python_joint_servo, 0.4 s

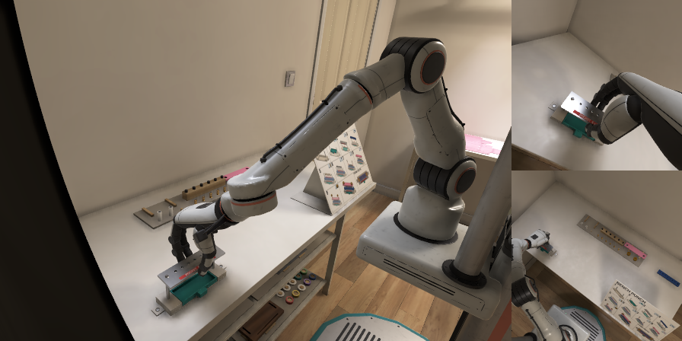R joints -65 35 96 -72 53 92, 455 543 891, 9 0 -100, 100 1 9, 44, tips 21 32 177, 33 97 178, 9 97 178, -14 61 79, -31 59 72. Torso joints 518. Base. Camera -16 913 1406, 57 -71 -41, -76 -64 7
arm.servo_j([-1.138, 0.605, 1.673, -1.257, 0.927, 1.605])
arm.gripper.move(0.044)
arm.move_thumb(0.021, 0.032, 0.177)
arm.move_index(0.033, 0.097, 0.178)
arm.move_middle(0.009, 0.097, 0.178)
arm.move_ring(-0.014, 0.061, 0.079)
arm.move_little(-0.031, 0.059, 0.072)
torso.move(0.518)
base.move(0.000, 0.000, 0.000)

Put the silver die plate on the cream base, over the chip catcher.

arm.servo_j([-1.156, 0.610, 1.692, -1.334, 0.946, 1.675])
arm.gripper.move(0.030)
arm.move_thumb(0.024, 0.062, 0.169)
arm.move_index(0.032, 0.083, 0.174)
arm.move_middle(0.008, 0.084, 0.173)
arm.move_ring(-0.015, 0.060, 0.079)
